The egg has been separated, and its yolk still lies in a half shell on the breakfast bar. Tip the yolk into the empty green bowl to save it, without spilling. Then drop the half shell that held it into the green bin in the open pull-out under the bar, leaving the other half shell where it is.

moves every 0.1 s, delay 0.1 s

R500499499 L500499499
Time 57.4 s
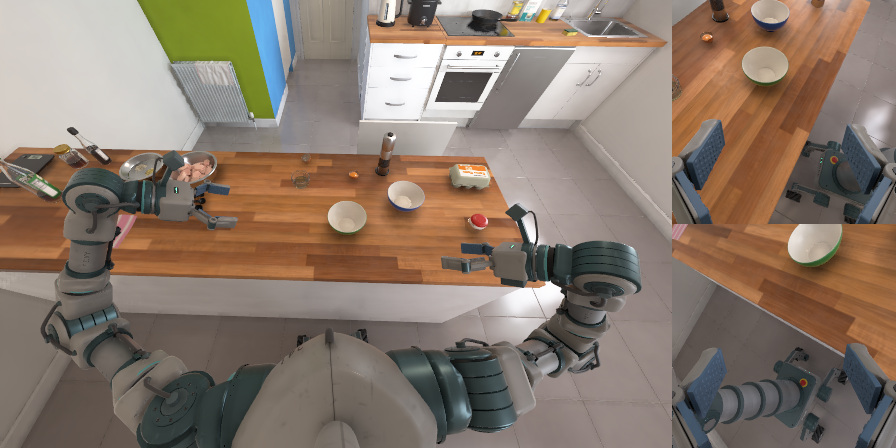C557 R568613306435564541574542552096e637647264 L442601331576556531542494409096e367629271

R499500502
R497502507501500500500
R494505518502500499500
R491510529502501499500
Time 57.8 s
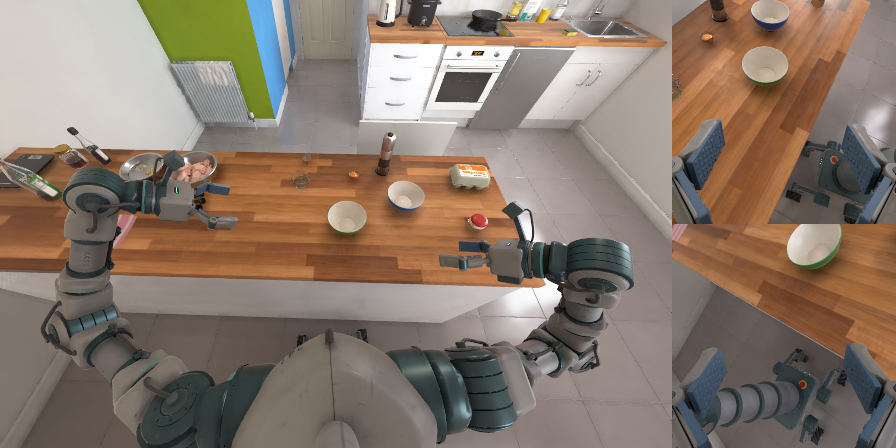C557 R567614310435564542574541553096e637647264 L442601331576556531542494409096e367629271

R487514540503501499500
R485516547504502499500
R485517550504502498500
R484517551504502498500e512459504
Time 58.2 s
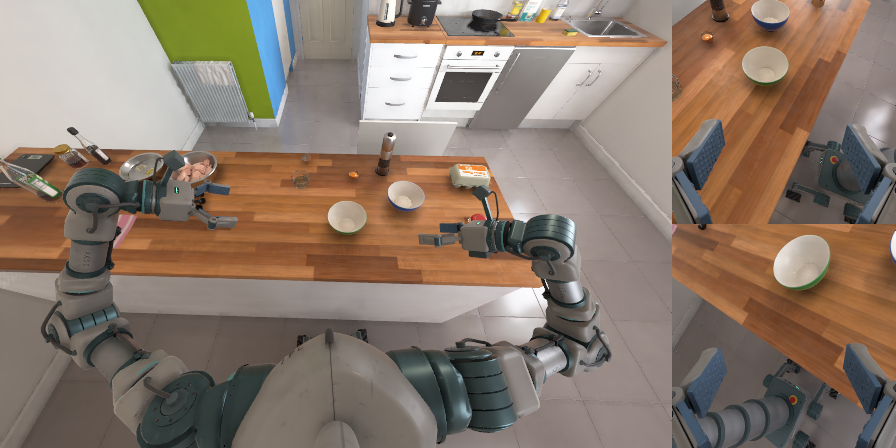C557 R562620327437564544576538553096e638642265 L442601331576556531542494409096e367629271

R486516546505503499500e508460507
R489514539505503499500e496493521
R489511535504503499500e485522534
R486512538504503499500e478531539
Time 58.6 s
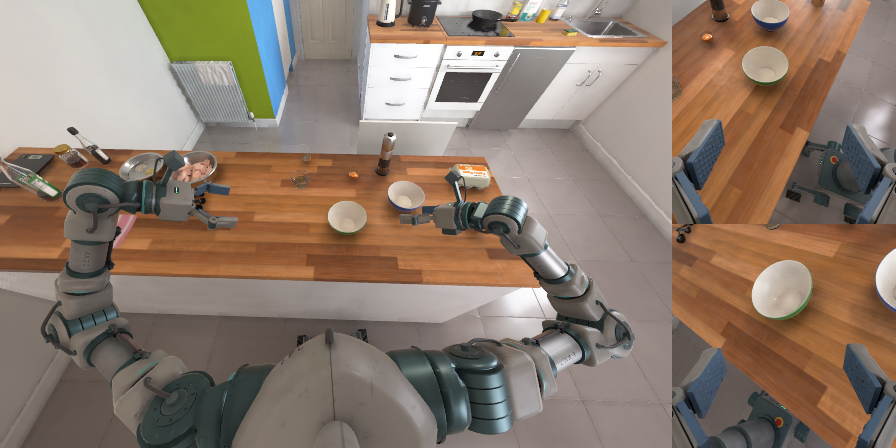C557 R555628348441563549579533552096e639633274 L442601331576556531542494409096e367629271

R484516545504503498500e473529541
R482518549505504497500
R481519550505505497474
R481520549506505497500
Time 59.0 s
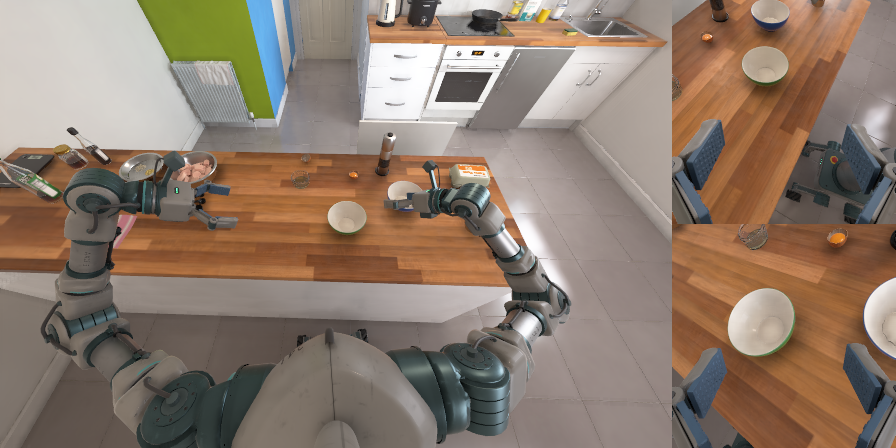C557 R549636366445563555582528550096e630642287 L442601331576556531542494409096e367629270

R480520549506506496500
R480521548506507495500
R480522548506508495500
R480523547507509494500 L500498498
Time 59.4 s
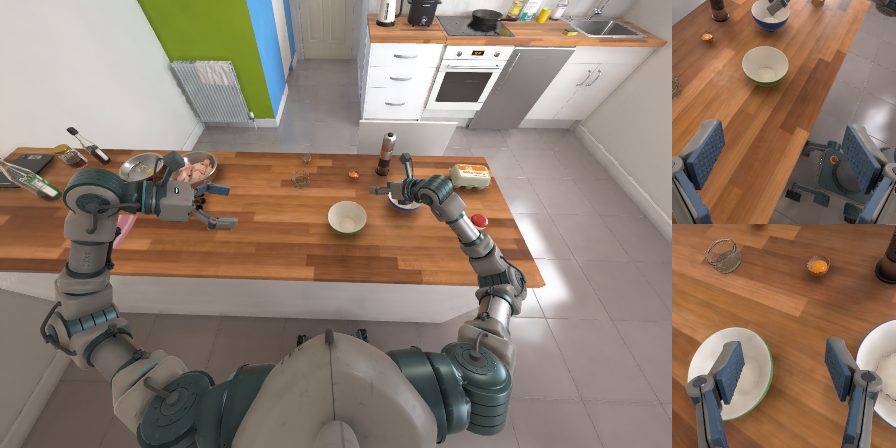C557 R540647390455562564588519544070e612651303 L442601331576556531542494409096e367629270

R480523547507509494500
R481524547506508494500
R481525546506507494500
R483526543505505494500
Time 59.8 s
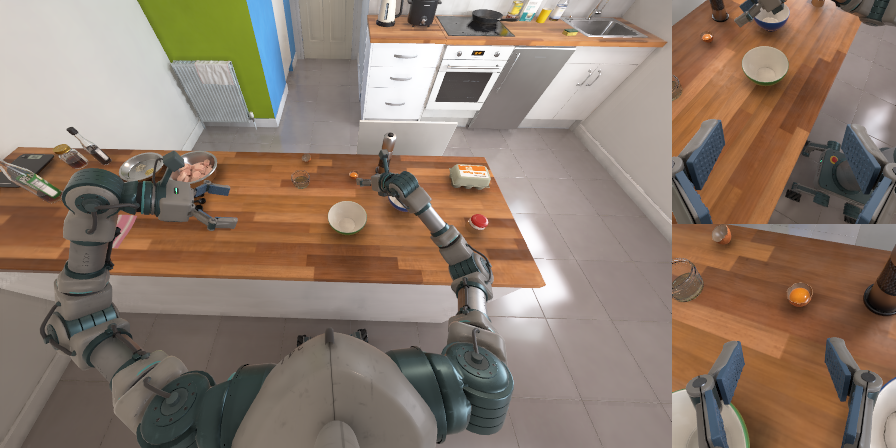C557 R532659411468560573593507535070e596654312 L442601331576556531542494409096e368629270

R486525539504504495500
R489523532503503496500
R492520523502502498500
R495514516502502499500
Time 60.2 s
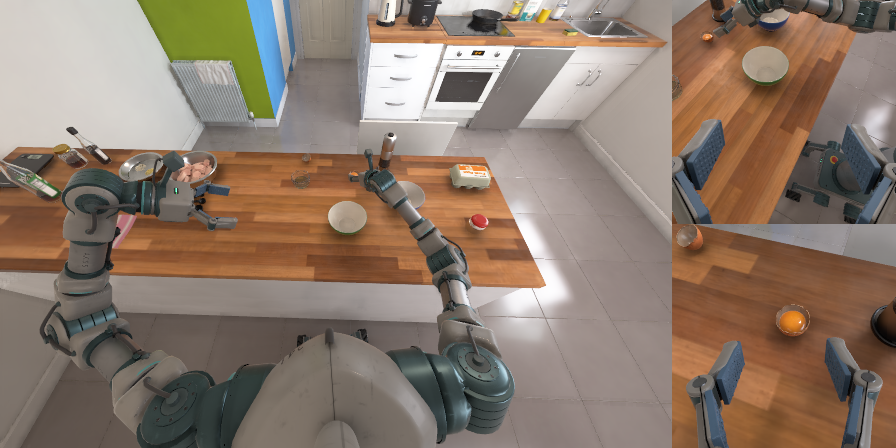C557 R527670425474560576595500532070e583654317 L442601331576556531542494409096e368629269

R498509509
R499504504
R501501501
hold
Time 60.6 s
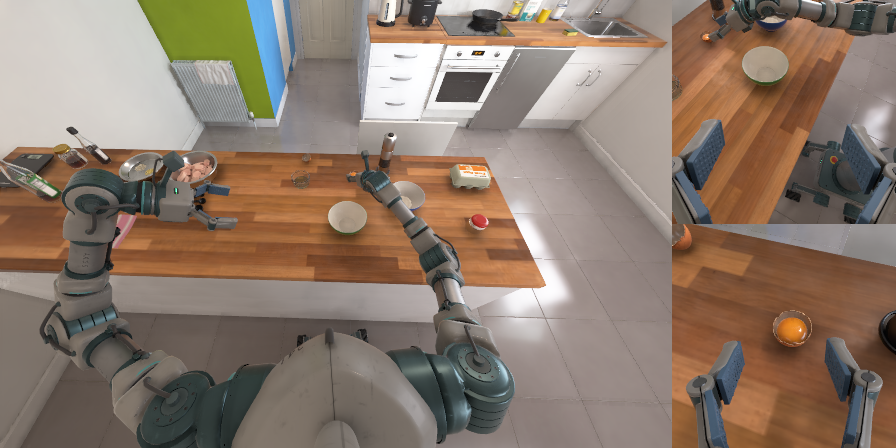C557 R526673428475559577595500531070e580654318 L442601331576556531542494409096e368629270

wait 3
R501498498
R502497498
R502497498
hold
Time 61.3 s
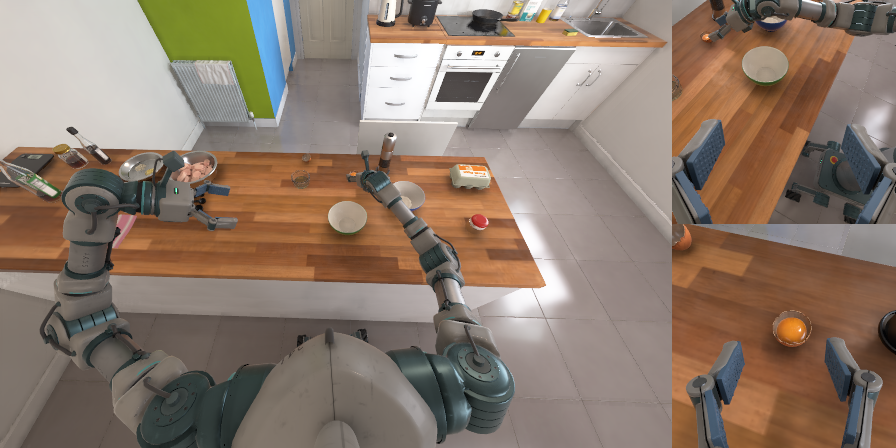C557 R526673428476559577595500531070e580654318 L442601331577556531542494409096e368629270

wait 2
R501501501
R500504505
R499509510
R499512515
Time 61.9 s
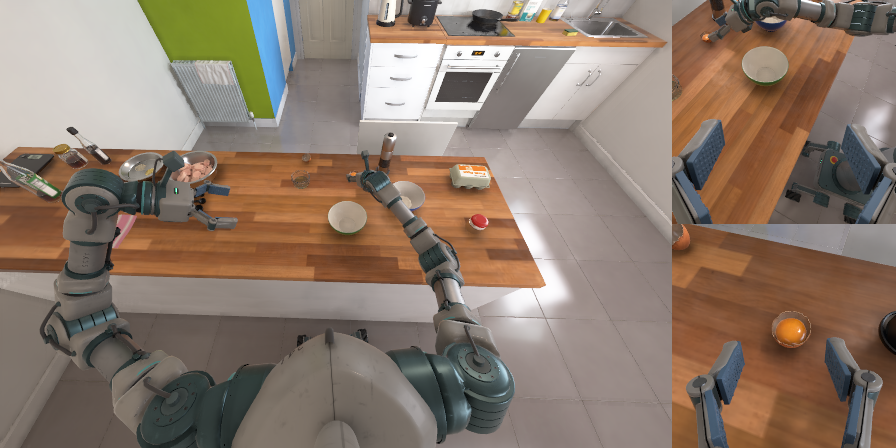C557 R526674430475559577595500531070e578654319 L442601331577556531542494409096e368629270

R499514517
R499515517
R499513514
R500509511501500500486
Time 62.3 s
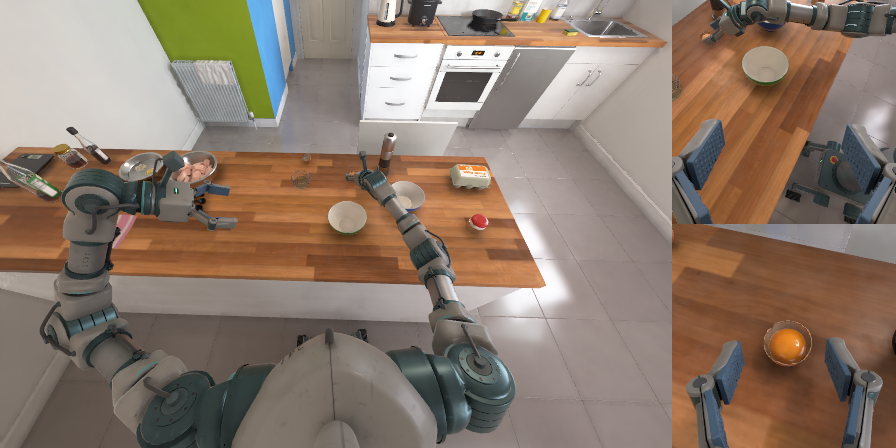C557 R525682437475559577595500531070e570651322 L442601331576556531542494409096e368629269

R500505507
R501502504
hold
hold
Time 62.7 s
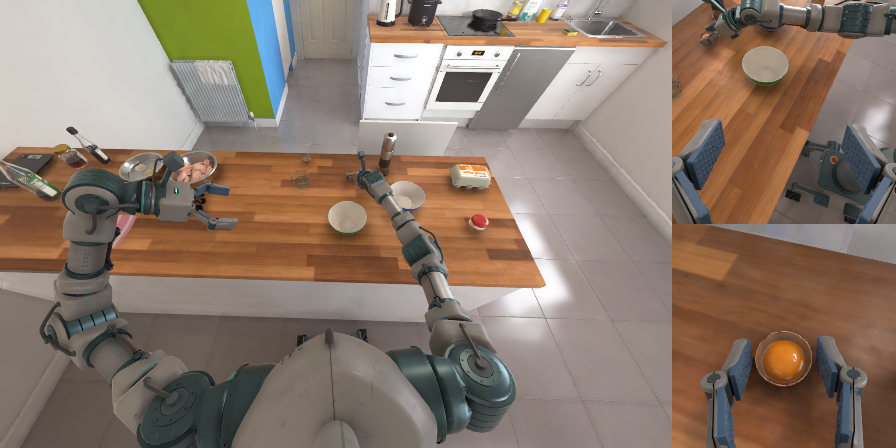C557 R524684441475559577595499531056e566649323 L442601330576556531542494409096e368629269

hold
R501498498500500500488
hold
hold
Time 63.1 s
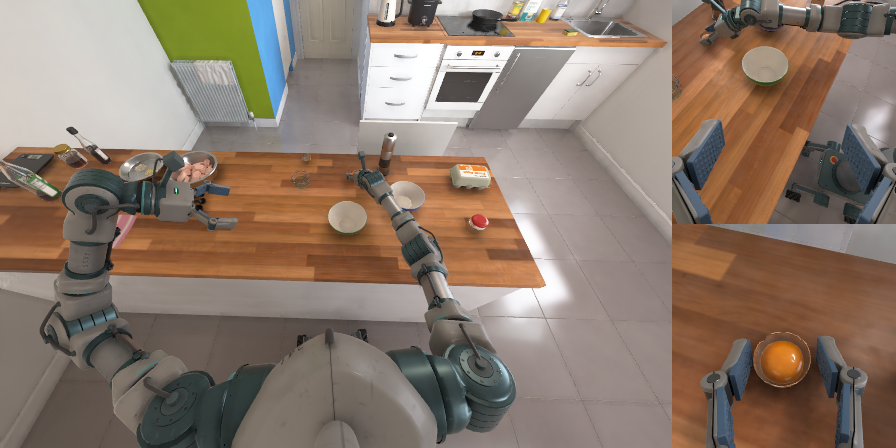C557 R525684441475559577595499531053e566649323 L442601330577556531542494409096e368629270

hold
hold
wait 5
R501495497
R501490497
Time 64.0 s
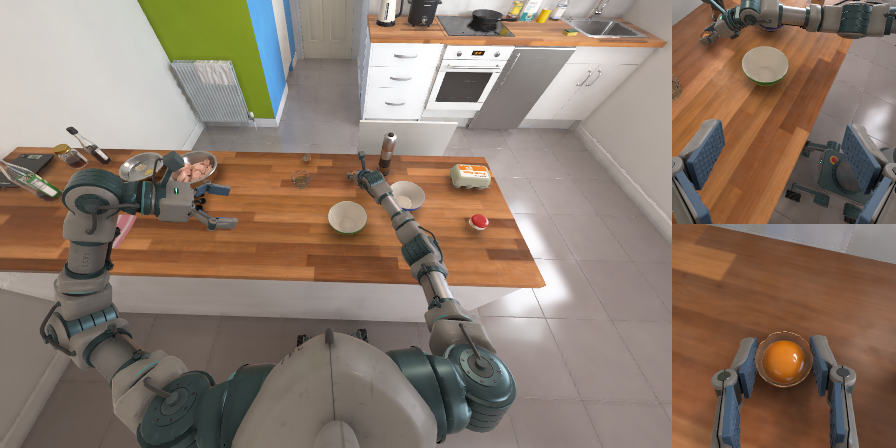C557 R524684441475559577595499531045e566649323 L442601330577556531542494409096e368629270

R501484495
R500478491
R498475482
R496473473
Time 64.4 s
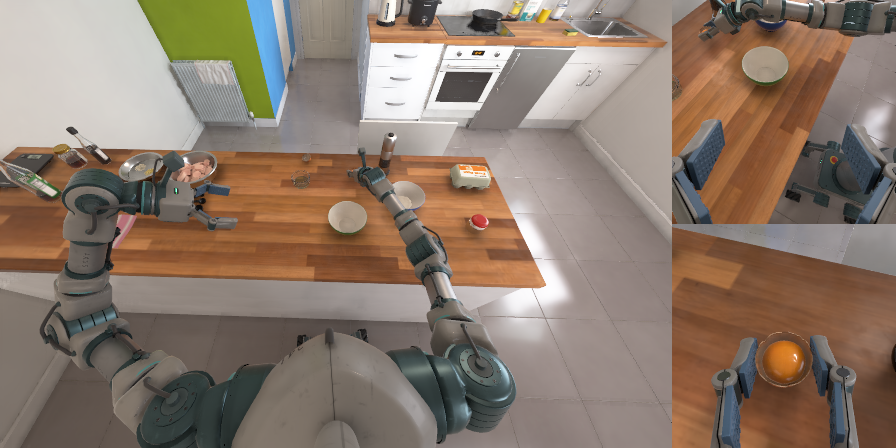C557 R524676437475559577595499531045e572650322 L442601330577556531542494409096e368629269

R496475464500499501500
R495478458499498501500
R495481455
R494482455
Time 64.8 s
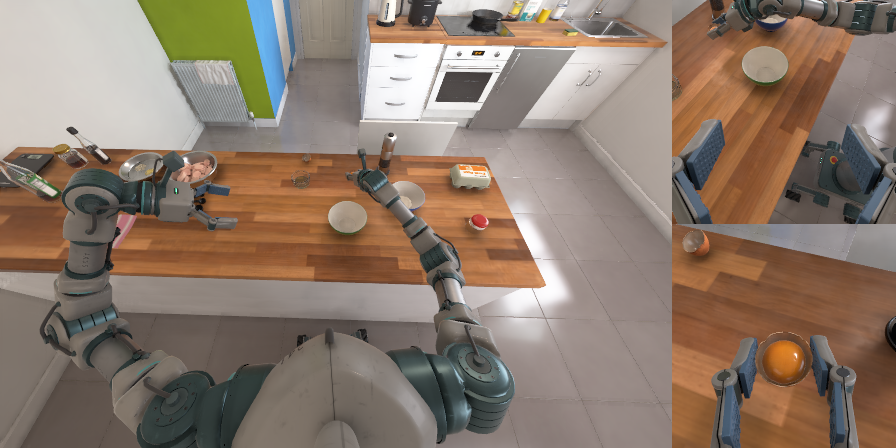C557 R521666420474558577595500532045e583655317 L442601330577556531542494409096e368629270

R494485455500499500500
R494486453
R495488452499499500500
R495490453
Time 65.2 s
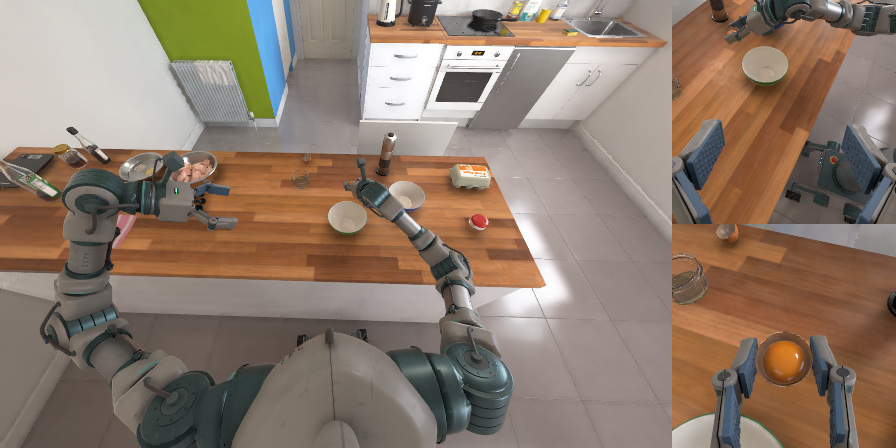C557 R519661401473558577594500533045e591659312 L442601331577556531542494409096e368629270

R494494453495498497500
R494498455491496493500
R494503460485491486500
R494507465480485479500
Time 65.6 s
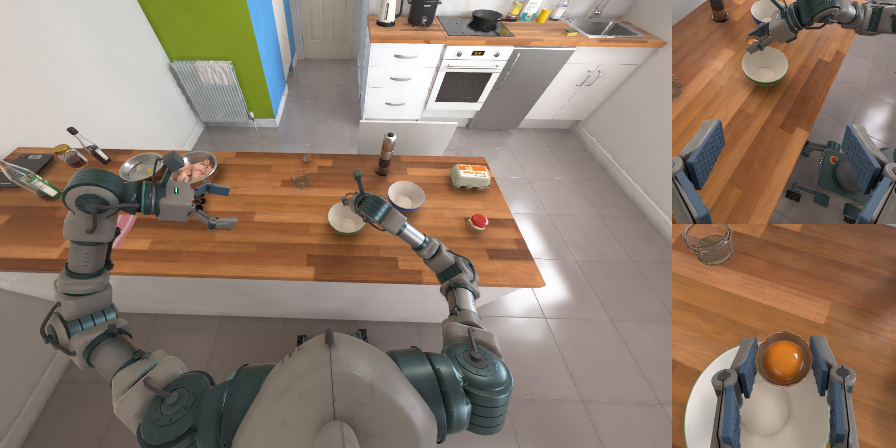C557 R516660384475566570593496537045e593659311 L442601331577556531542494409096e368629270

R494508472480476473500
R496508478483467471500
R498506485488461472500
R500505491493457476500
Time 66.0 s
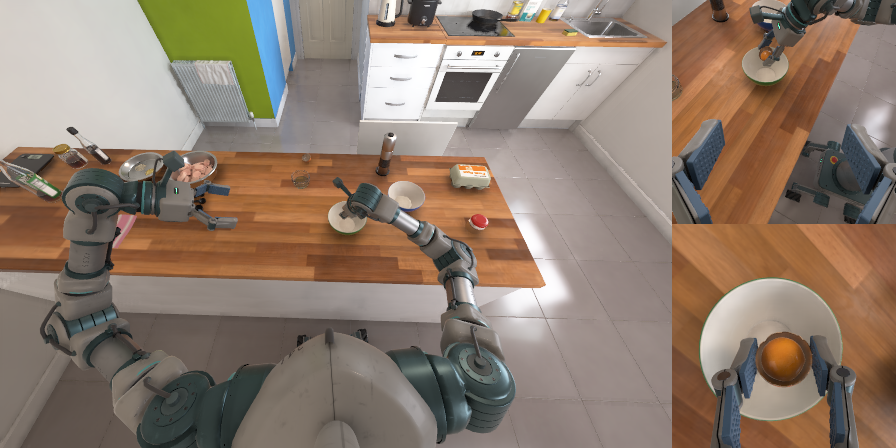C557 R514664373484589543565477572045e589649318 L442601331577556531542494409096e368629270

R501503495496456479500
R502502498498455481500e497485507
R501501499500454484500
R501501499502454485500
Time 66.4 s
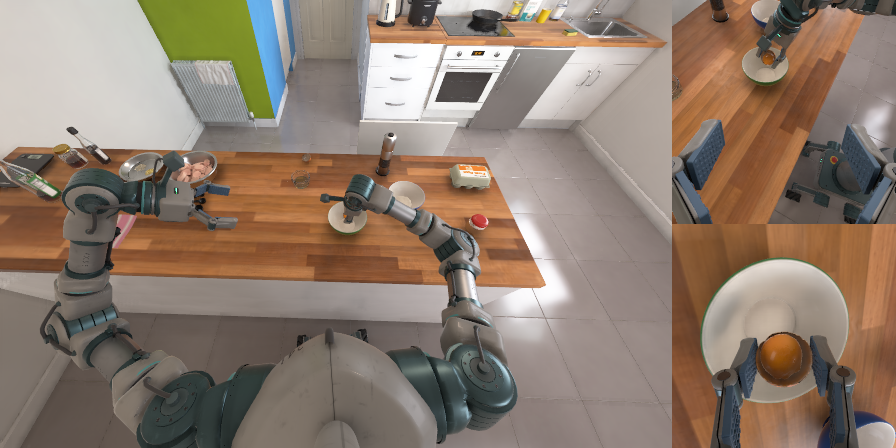C557 R514665372490595530499470595045e587640322 L442601331576556531542494409096e368629270

R502500499503457487500
R501500499503463490500
R501500499502474493500
R501499499502484496500
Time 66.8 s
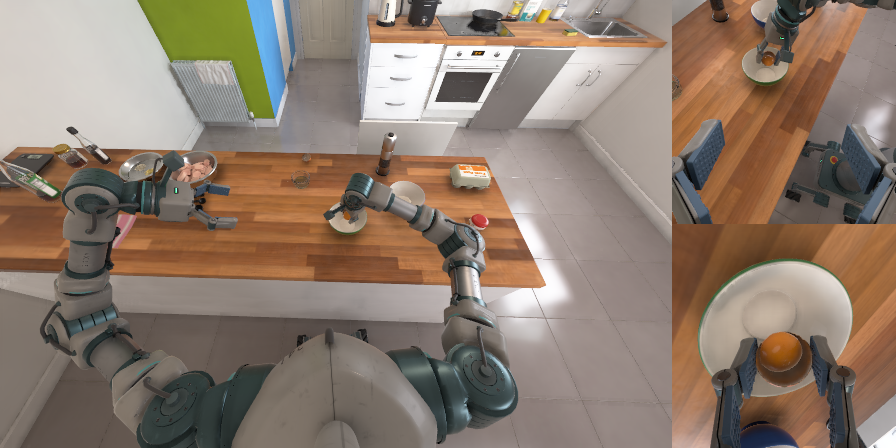C557 R514666372490596528441472576045e589635324 L442601331577556531542494409096e368629270

R502499499501493498500
hold
R501498499
hold
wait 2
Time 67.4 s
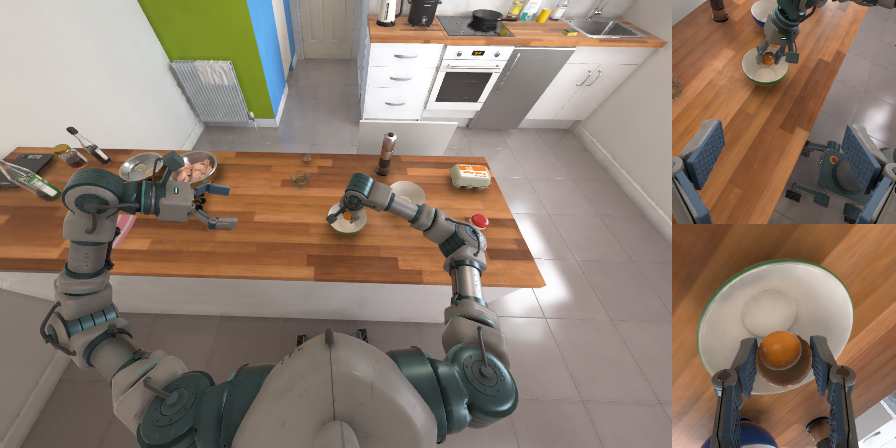C557 R514666372490596528433473570045e589634324 L442601331577556531542494409096e368629270

R501499500
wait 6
R502499499
hold
hold
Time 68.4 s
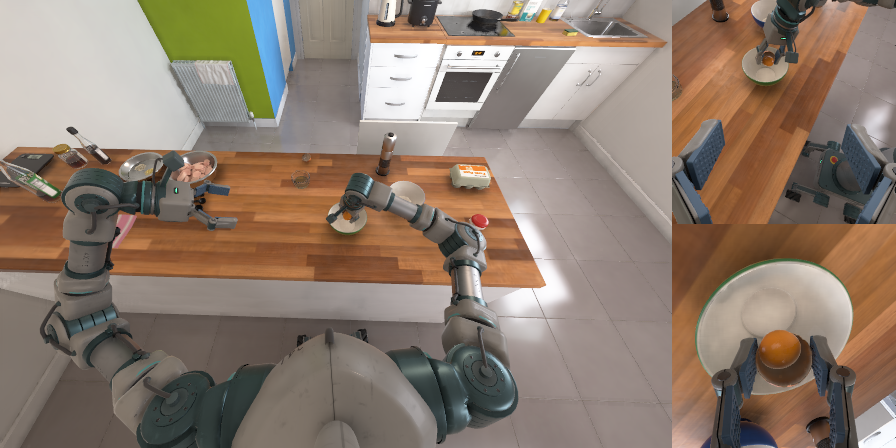C557 R514666372490596528433473570045e589634324 L442601331577556531542494409096e368629270

hold
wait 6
R501499499501493498500
R501500499502484496500
R502502500503472492500
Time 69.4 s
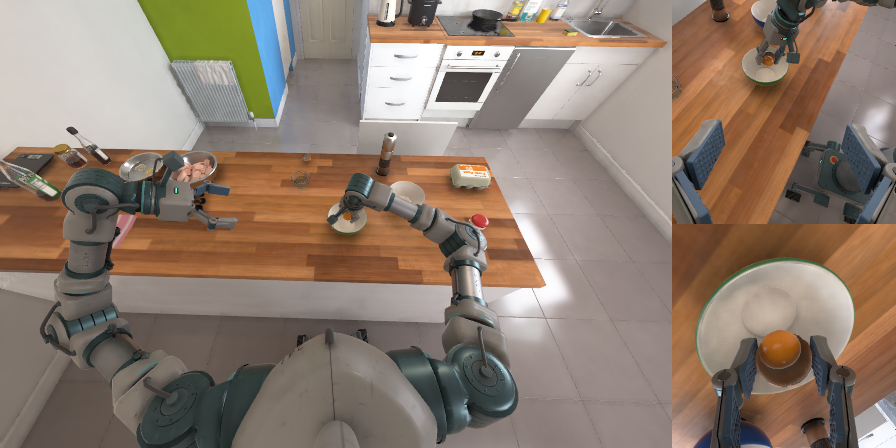C557 R514667372490596528425475561045e590633324 L442601331577556531542494409096e368629270

R502504500504461489500
R502505500505456487500
R501507501507455488500
R500508502510461490500
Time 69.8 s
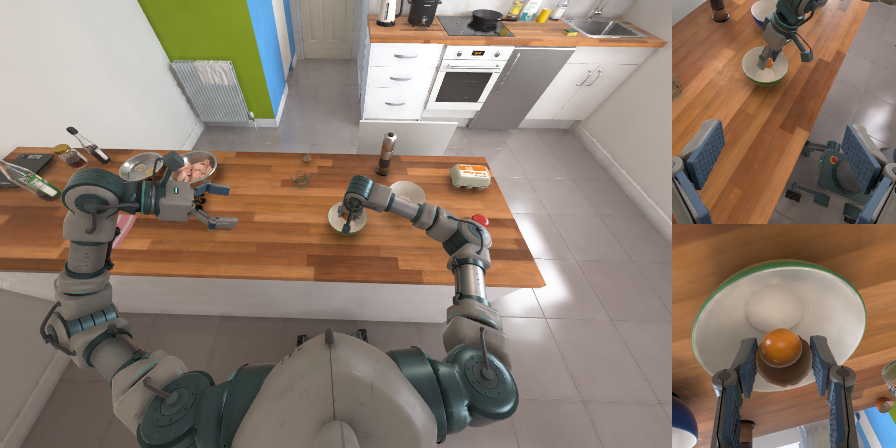C557 R514670373490595529401488504045e591630324 L442601331577556531542494409096e368629270

R500510503513469492500
R499509505517479497500
R499507506522488502500e516515489
R499501506524494506500e517517487
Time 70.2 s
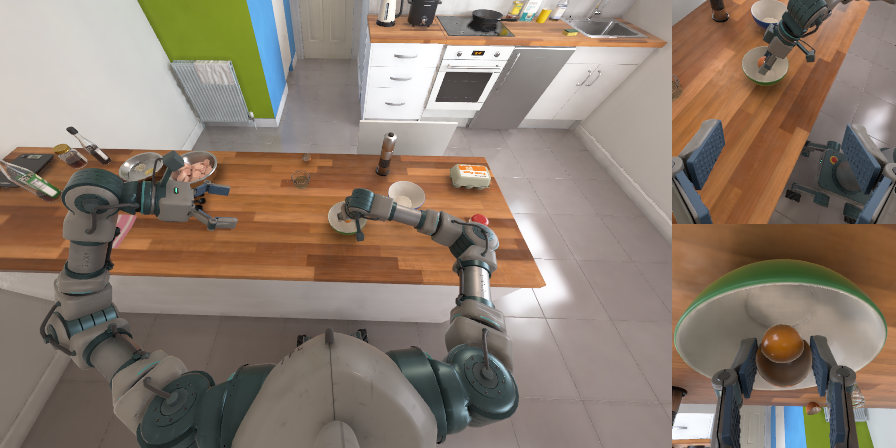C557 R513674375485588544404498471045e595631322 L442601331577556531542494409096e368629270

R499495504523498507500
R499493502517500507500
R500494500511500505500
R501496500506500502500
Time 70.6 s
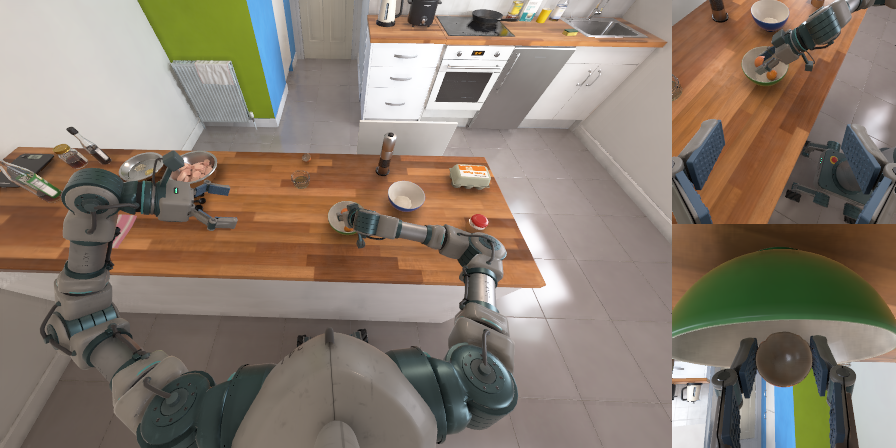C557 R512672377476571567405499467045e601637317 L442601331577556531542494409096e368629270

hold
R500499499
hold
hold
